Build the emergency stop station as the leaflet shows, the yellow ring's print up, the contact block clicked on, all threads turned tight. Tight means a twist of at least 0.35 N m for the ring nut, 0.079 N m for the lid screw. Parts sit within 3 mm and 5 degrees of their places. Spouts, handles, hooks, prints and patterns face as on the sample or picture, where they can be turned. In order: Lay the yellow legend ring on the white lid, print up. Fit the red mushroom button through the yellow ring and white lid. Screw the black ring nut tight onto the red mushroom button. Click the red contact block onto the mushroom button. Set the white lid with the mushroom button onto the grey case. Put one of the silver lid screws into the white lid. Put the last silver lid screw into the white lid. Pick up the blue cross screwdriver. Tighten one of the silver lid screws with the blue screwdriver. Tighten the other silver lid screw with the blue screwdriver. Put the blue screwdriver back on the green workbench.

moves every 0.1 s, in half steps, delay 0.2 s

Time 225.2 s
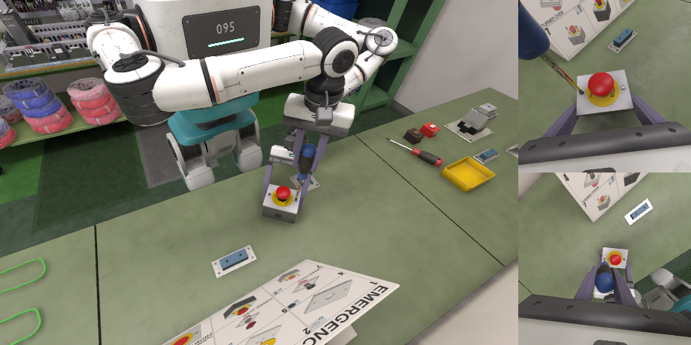C549 R531603347501600500405501532034e458546332 L522652350484581443404500527101e588563427

R500486500500456500500
R498494500500414500500
R498498500500396500500
R498500500498392500500
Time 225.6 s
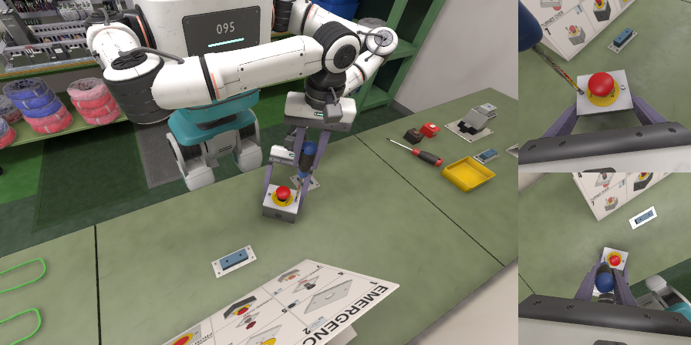C549 R531601347501600500400501500034e458545332 L522652350484581443404500527101e588563427

R498500498498392500500
R498500498500392500500
R500500498500390500500
R500500498500390500500
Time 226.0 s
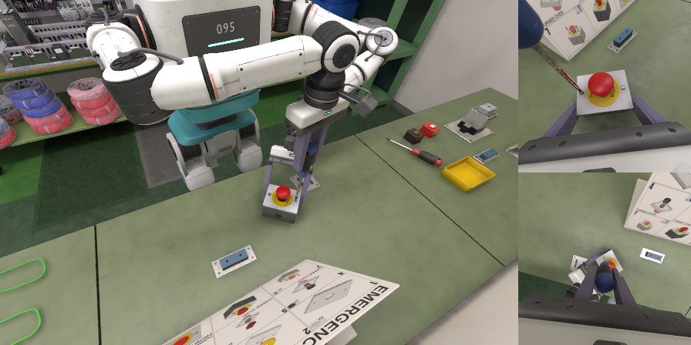C549 R531601347501600500431500427034e458545331 L522652350484581443404500527101e588563427

R500500498500392500500
R500500498498392500500
R500500498498390500500
R500500500500390500500
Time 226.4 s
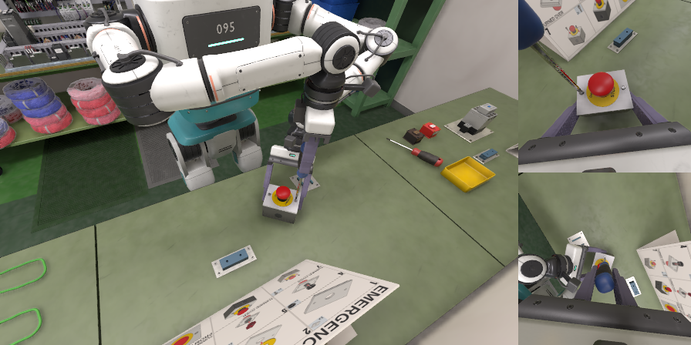C549 R531602346501600500507500400034e457546331 L522652350484581443404500527101e588563427

R500500500500392500500
R500500498500392500500
R502498498498390500500
R502498498498390500500
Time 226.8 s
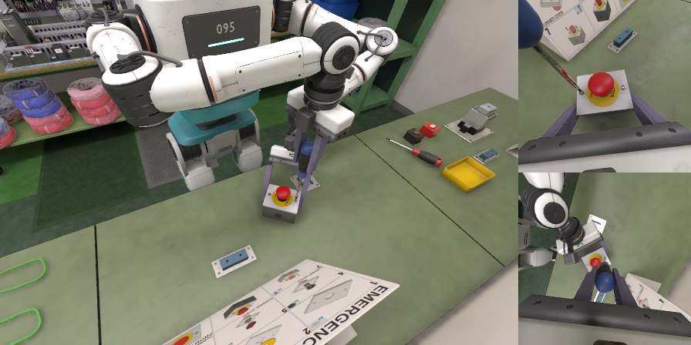C549 R531602346501600500578499437034e457546331 L522652350484581443404500527101e588563427

R502500500498392500500
R502500500500392500500
R502500502500392502500
R502500502498392500500
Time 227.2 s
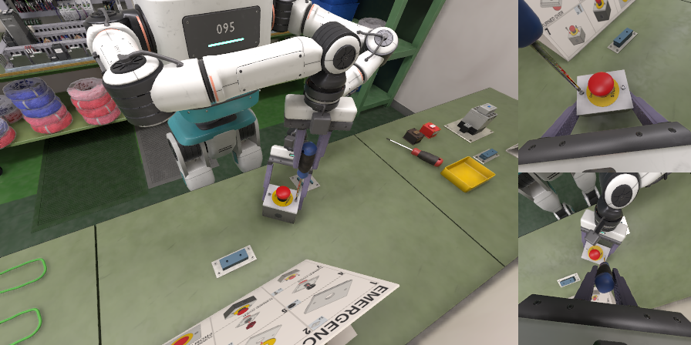C549 R531601346501600500599499514034e458546331 L522652350484581443404500527101e588563427

R502500502498390500500
R500500500498390500500
R500500502500392500500
R502502502500398500500
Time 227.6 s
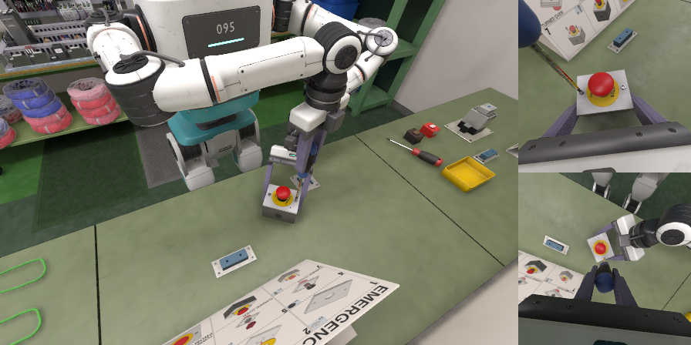C549 R532601346501600500557500582034e458546332 L522652350484581443404500527101e588563427

R502510500500436500500
R500518500498484500500
R498514500500542500500
R500508498500588500500
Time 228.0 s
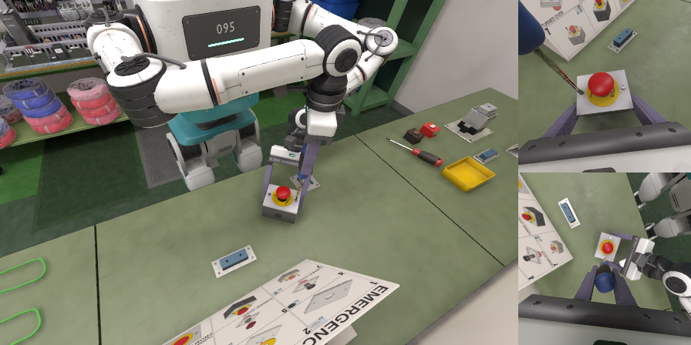C549 R532603346501600500513500599034e458547332 L522652350484581443404500527101e588563427

R500508498502608500500
R498506498502610500500
R498506498500610500500
R498506498502610500500
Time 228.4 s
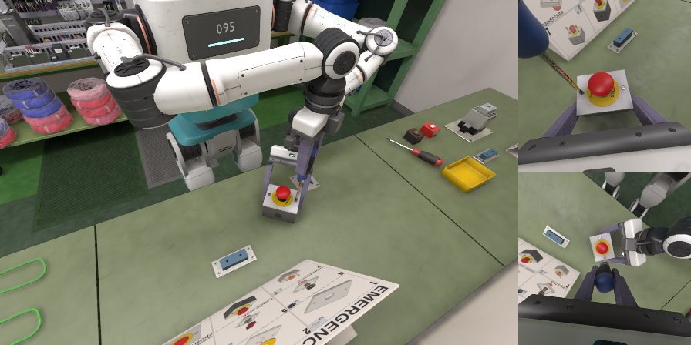C549 R532603346501600500575499566034e458547332 L522652350484581443404500527101e588563427

R498506498502612500500
R498506498502612500500
R498506500500612502500
R498506500500610502500e498506500
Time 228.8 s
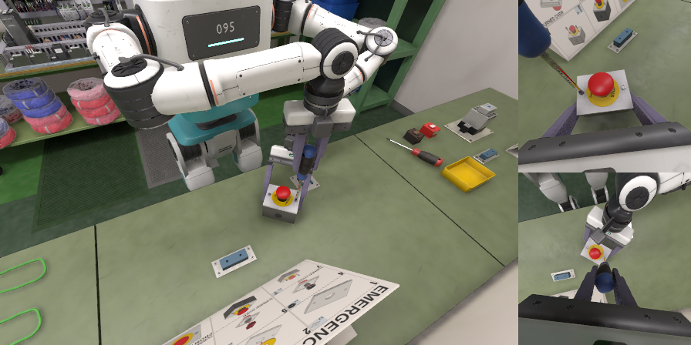C549 R531604346501600500599499490034e457547331 L522652350484581443404500527101e588563427

R498506500502610500500
R498506500502612500500
R498506500502612500500
R498506502500610500500
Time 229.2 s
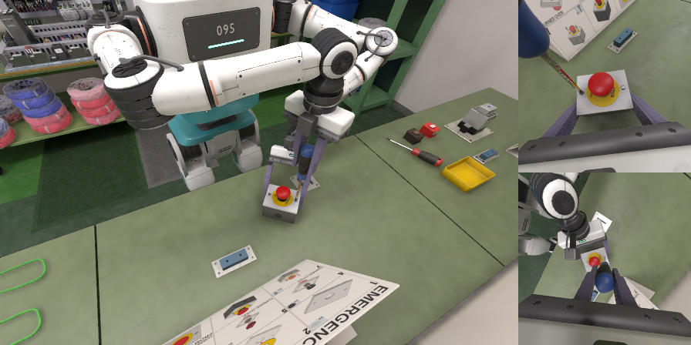C549 R531604346501600500560499420034e457547331 L522652350484581443404500527101e588564427

R498506502502610500500
R500506502502612502500
R500506502502612502500
R500506502500610500500
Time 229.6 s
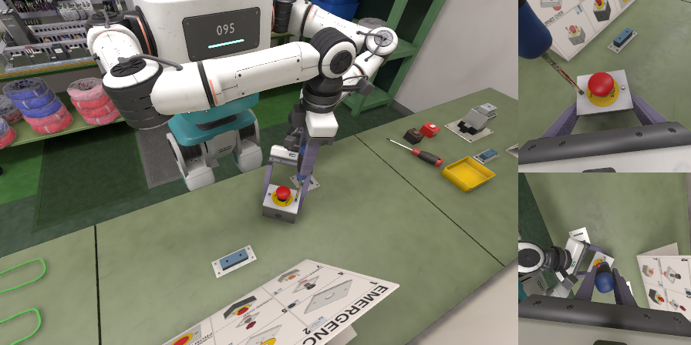C549 R531604346501600500482500402034e457547331 L522652350484581443404500527101e588564427

R500506502502610500500e502508500
R500506500502612500500
R502506502502612500500
R502506502502612500500
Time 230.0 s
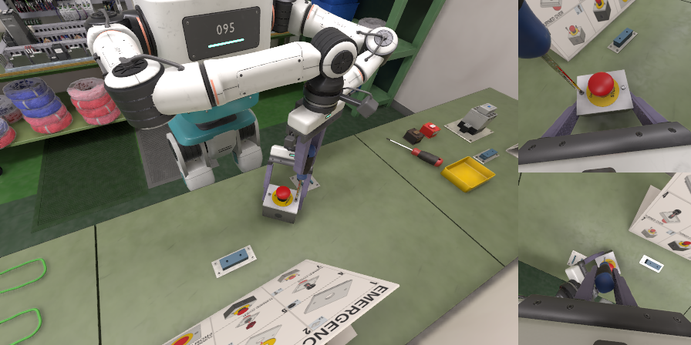C549 R531604347501600500416501446034e458547331 L522652350484581443404500527101e588563427

R502506500502610500500
R502506500502602500500
R502506500500566500500
R500506500500526500500
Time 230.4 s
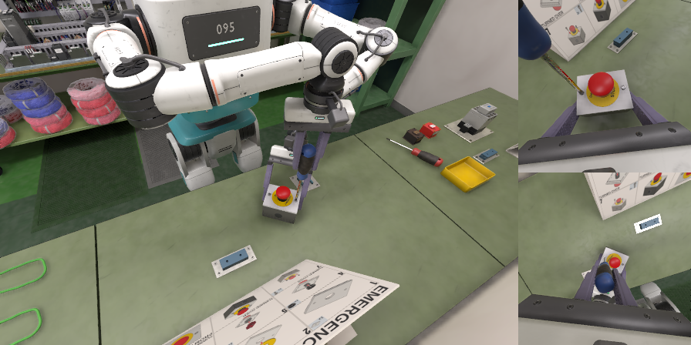C549 R531604347501600500403501523034e458547332 L522652350484581443404500527101e588564427

hold
hold
R500496500
R500486500500492502500
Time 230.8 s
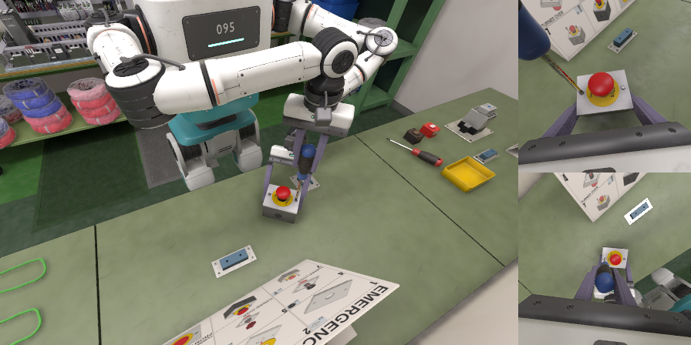C549 R531604347501600500406501533034e458547332 L522652350484581443404500527101e588564427

R500486500500454500500
R500494500500414500500
R498498500500396500500
R498500500500392500500
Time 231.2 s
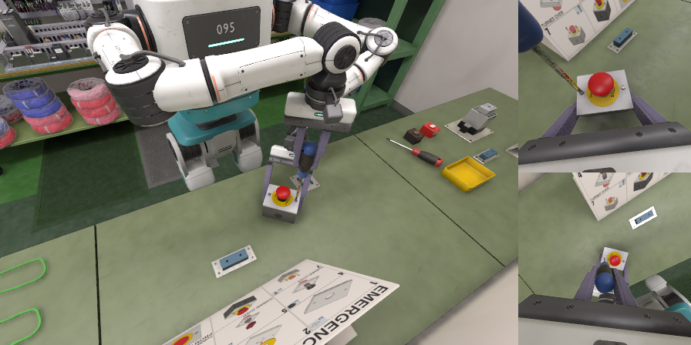C549 R531602347501600500400501500034e458546332 L522652350484581443404500527101e588564427

R498500500498392500500
R498500498498392500500
R498500498500390500500
R498500498500390500500
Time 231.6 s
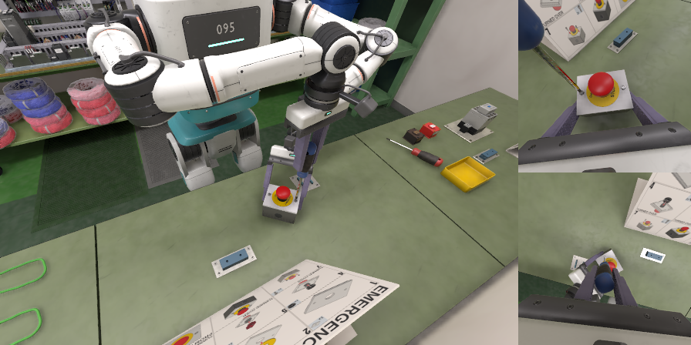C549 R531602347501600499431500427034e458546332 L522652350484581443404500527101e588564427

R500500498500392500500
R500500498500392500500
R500500498500390500500
R500498498498390500500
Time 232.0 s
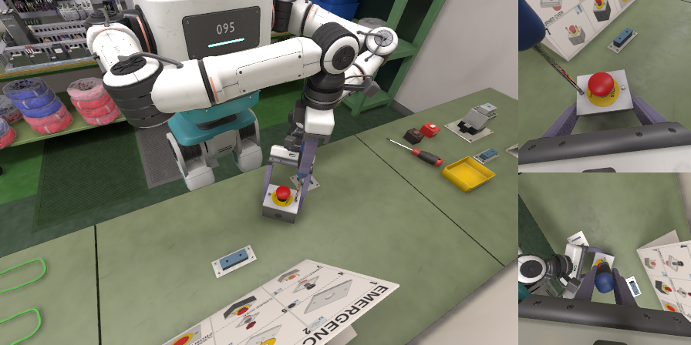C549 R531602346501600500507500400034e458546331 L522652350484581443404500527101e588564427

R502498498498392500500
R502500498500392500500
R502500498500390500500
R502500500500390500500
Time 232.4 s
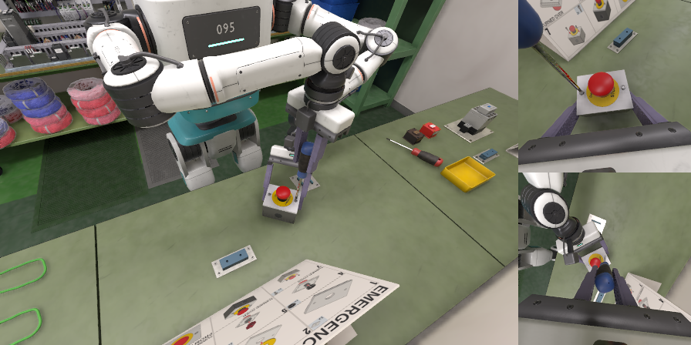C549 R531602346501600500578500437034e458546331 L522652350484581443404500527101e588564427

R502500500498392500500
R502500500498392500500
R502500500498390500500
R502500502500390500500
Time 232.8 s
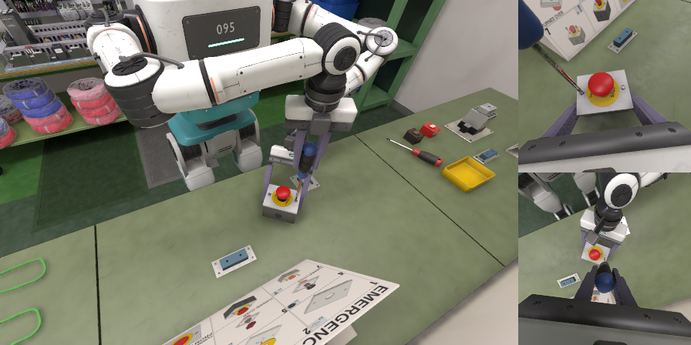C549 R531602346501600500599499514034e458547332 L522652350484581443404500527101e588564427

R502500502500392500500
R502500502498392500500
R500500502498390500500
R500500502498398500500
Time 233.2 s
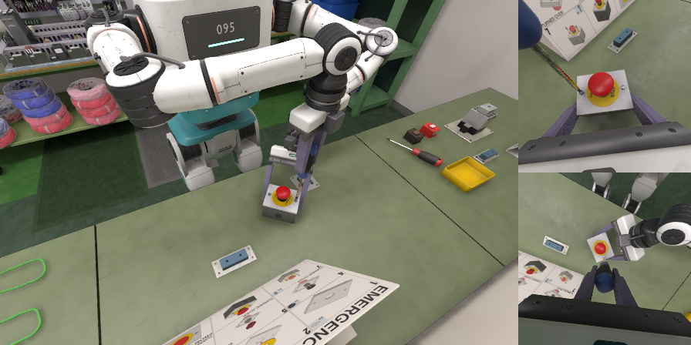C549 R532602346501600500557500582034e458547332 L522652350484581443404500527101e588564427

R500510500500436500500
R500518500
R500514500
hold
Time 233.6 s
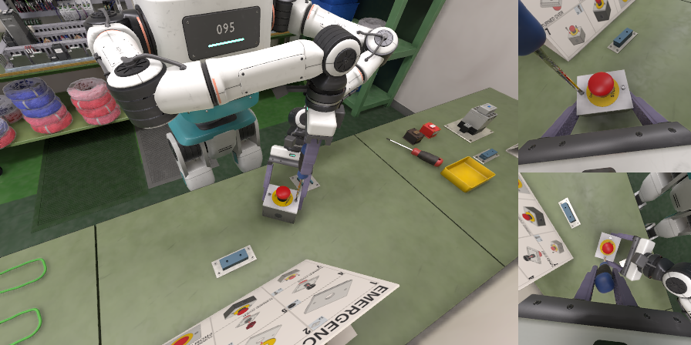C549 R532603346501600500511500599034e458547332 L522652350484581443404500527101e588564427

hold
R500508498500546500500
R500508498500592500500
R500508498502610500500
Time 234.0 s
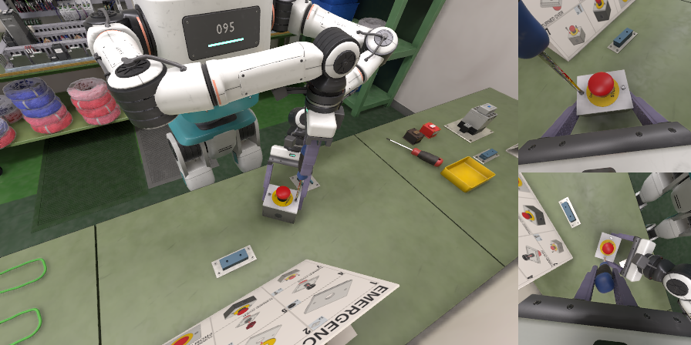C549 R532603346501600500524500597034e458547332 L522652350484581443404500527101e588564427

R498506498502610500500
R498506498500610500500e498510498
R498506498500612500500
R498506498502612500500
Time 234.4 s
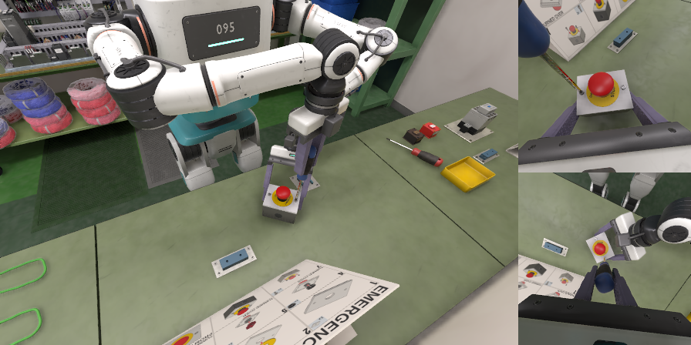C549 R531604346501600500587499549034e458548332 L522652350484581443404500527101e588563427

R498506498502610500500
R498506500500610500500
R498506500500612500500
R498506500502612500500
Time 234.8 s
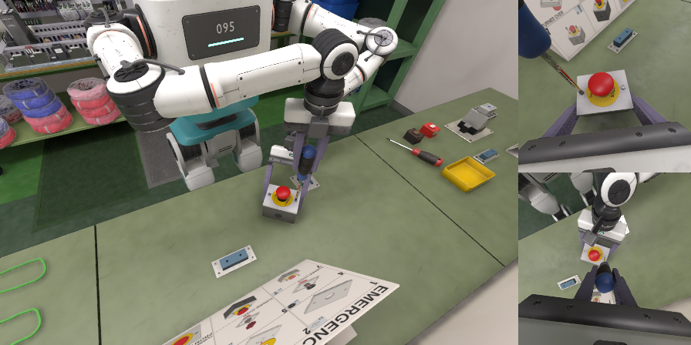C549 R531604346501600500595499470034e458548331 L522652350484581443404500527101e588563427

R498506500502612500500
R498506502500612500500
R498506502500610500500
R498506502502610500500
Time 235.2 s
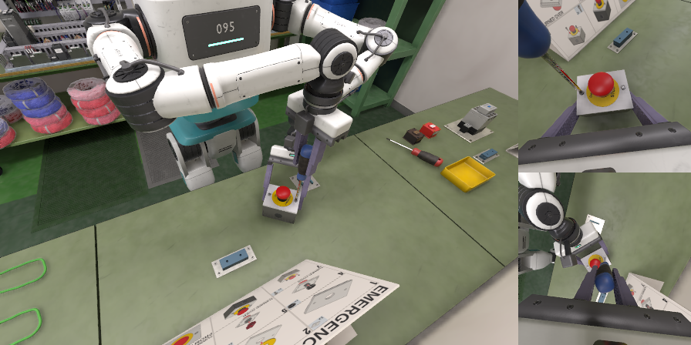C549 R531604346501600500542499409034e458548331 L522652350484581443404500527101e588563427

R500506500502612500500
R500506502502612500500
R500506502502610500500
R500506502502610500500
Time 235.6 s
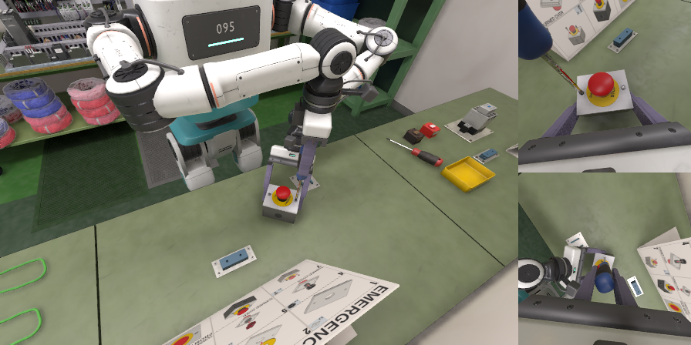C549 R531604347501600500462500407034e458548331 L522652350484581443404500527101e588563427

R502506502502612500500
R502506502502612500500
R502506500502610500500
R502506500502610500500
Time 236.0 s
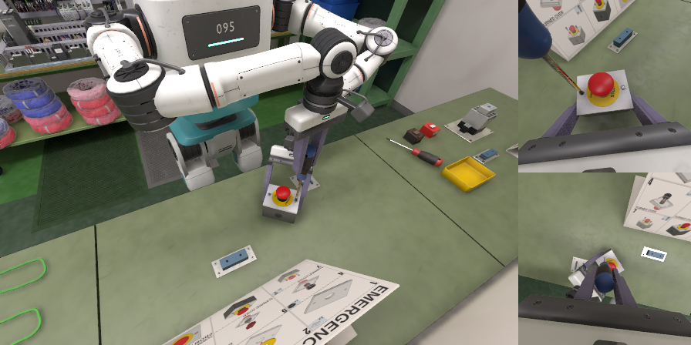C549 R531604347501600500407501465034e458548331 L522652350484581443404500527101e588563427

R502506500502604500500
R502506500500566500500
hold
R500506500500506500500
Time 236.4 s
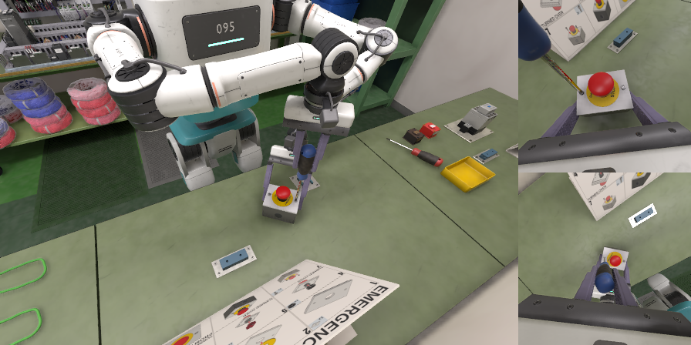C549 R531604347501600500405501531034e458548332 L522652350484581443404500527101e588563427

hold
hold
R500496500
R500486500500494500500
R500486500500454500500
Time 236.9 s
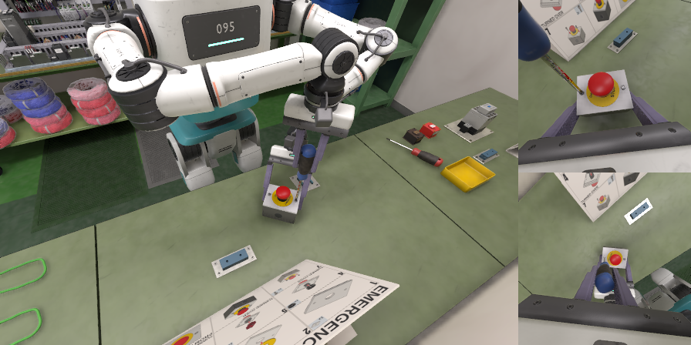C549 R531604347501600500406501533034e458548332 L522652350484581443404500527101e588563427

R498494502500414500500
R498498500500396500500
R498500498500392500500
R498500498498390500500
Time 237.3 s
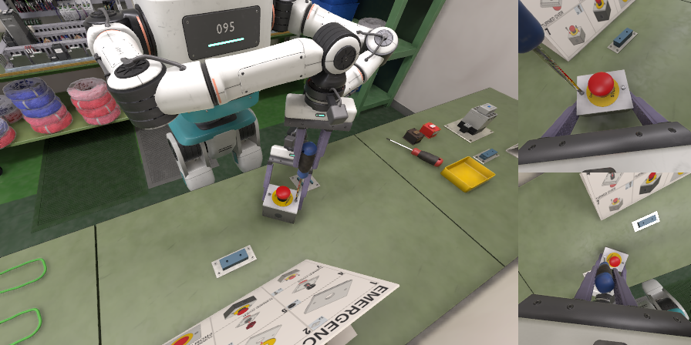C549 R531602347501600500400501490034e458547332 L522652350484581443404500527101e588563427

R498500500498390500500
R500498500500392500500
R500500498500392500500e500506500
R500500498500390500500
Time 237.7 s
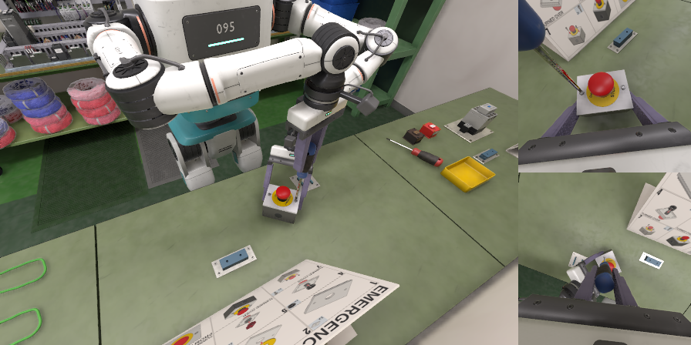C549 R531602347501600500440500420034e458547332 L522652350484581443404500527101e588563427

R500498498500390500500
R500498498500392500500
R500500498498392500500
R500500498498392500500
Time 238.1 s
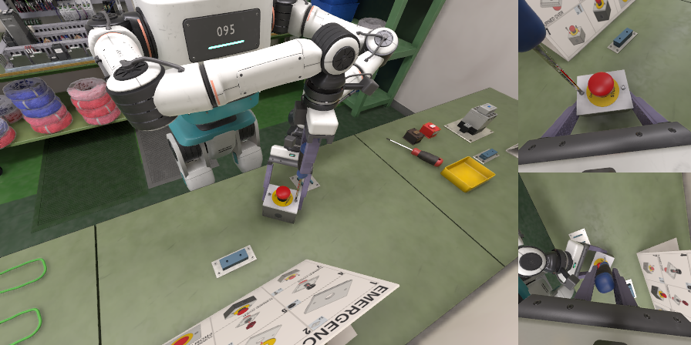C549 R531602346501600500517500402034e458548331 L522652350484581443404500527101e588564427

R502500498500390500500
R502500498500390500500
R502500500500392500500
R502500500498392500500
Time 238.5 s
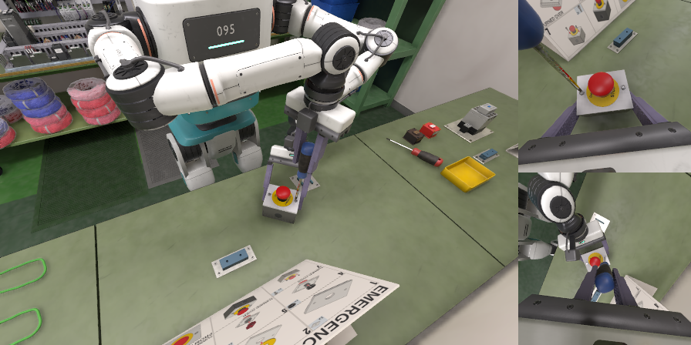C549 R531602346501600500584500446034e458548332 L522652350484581443404500527101e588564427

R502500500498390500500
R502500500500390500500
R502500502500392500500
R502500502498392500500
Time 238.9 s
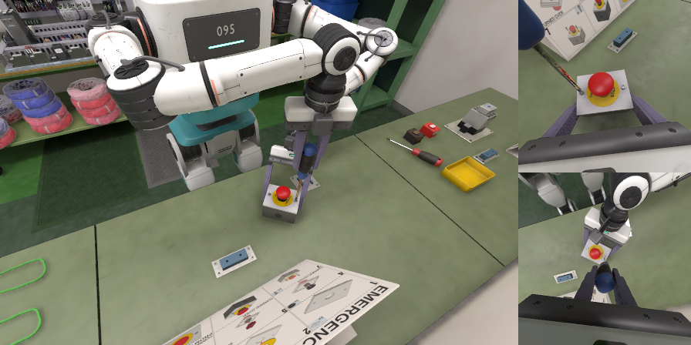C549 R531602346501600500597499525034e458548332 L522652350484581443404500527101e588564427

R502500502498390500500
R500500502500390500500
R500500502500398500500
R500510500498436500500
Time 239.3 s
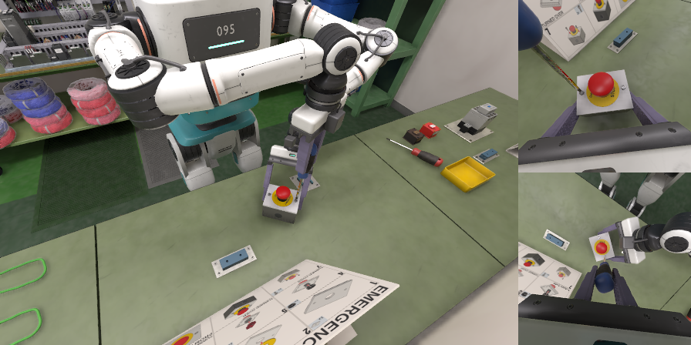C549 R532602346501600500548500588034e458548332 L522652350484581443404500527101e588564427

R500518500
R500514502
R500508500500500500500
hold
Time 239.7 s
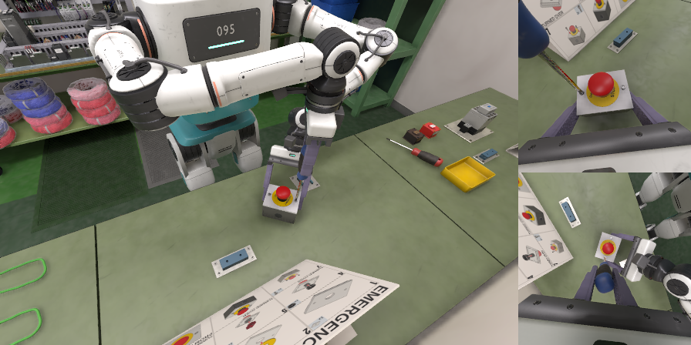C549 R532604346501600500511500599034e459548332 L522652350484581443404500527101e588564427

hold
R500508498502548500500
R500508498502594500500
R498508498502608500500
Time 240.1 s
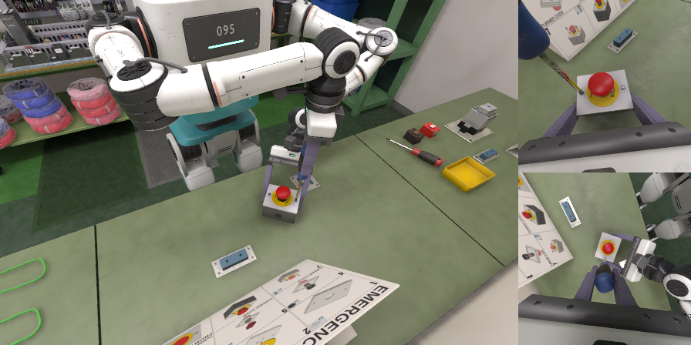C549 R532604346501600500515500599034e459548332 L522652350484581443404500527101e588564427

R498506498500610500500
R498506498500612500500
R498506498502612500500
R498506498502610500500
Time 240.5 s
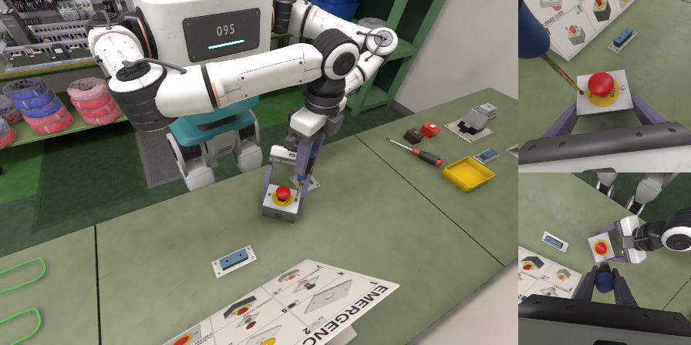C549 R532604346501600500582500558034e458548332 L522652350484581443404500527101e588564427

R498506500502610500500e500510498
R498506500500612500500
R496506501500612500500
R498506500502612500500
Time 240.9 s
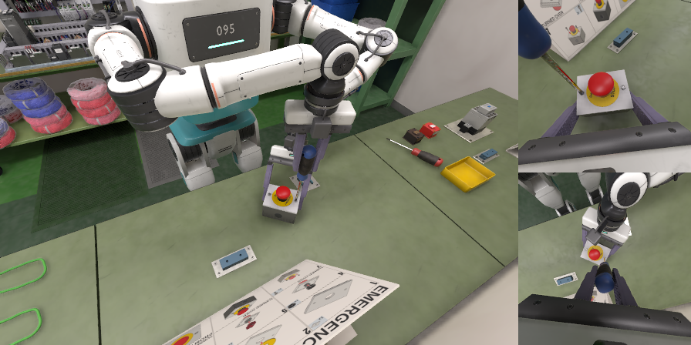C549 R531604346501600500598499480034e458549332 L522652350484581443404500527101e588563427

R498506500502610500500
R498506500502610500500
R498506502502612500500
R498506502502612500500
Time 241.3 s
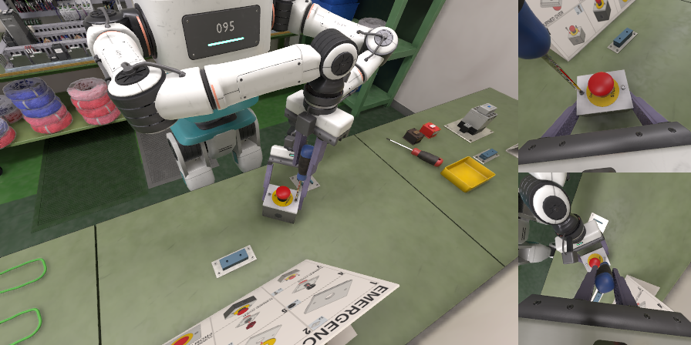C549 R531604346501600500552499415034e458549331 L522652350484581443404500527101e588563427

R500506502500612500500
R500506502502612500500
R500506502502612500500
R500506502502612500500
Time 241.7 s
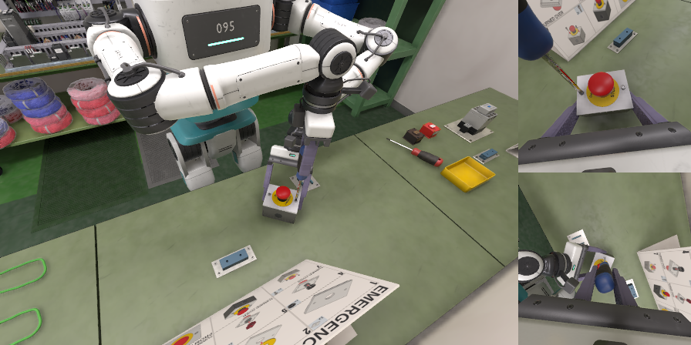C549 R531604347501600499472500404034e458550331 L522652350484581443404500527101e588563427

R502506502502612500500
R502506500502612500500
R502506500502612500500
R502506500502614500500
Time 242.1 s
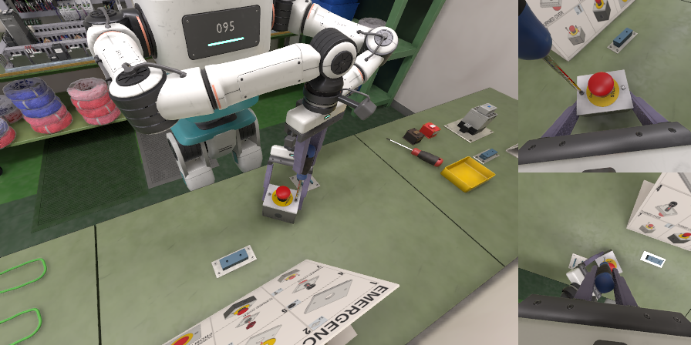C549 R531604347501600499411500454034e458550332 L522652350484581443404500527101e588563427

R502506500502606500500
R500506500500568500500
R500506500500528500500
hold
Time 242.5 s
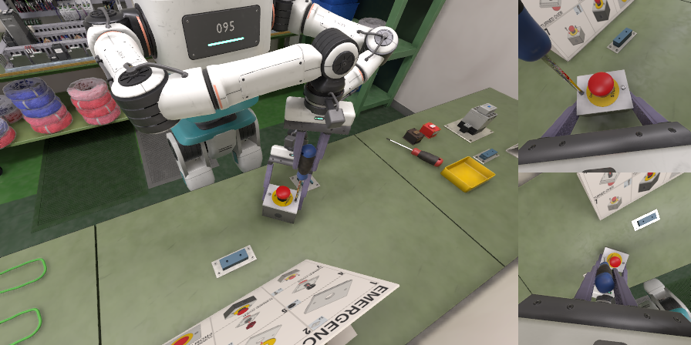C549 R532604347501600500404501527034e459550332 L522652350483581443404500528101e588563427

R500506498502506500500
L500500500500498500520
hold
hold
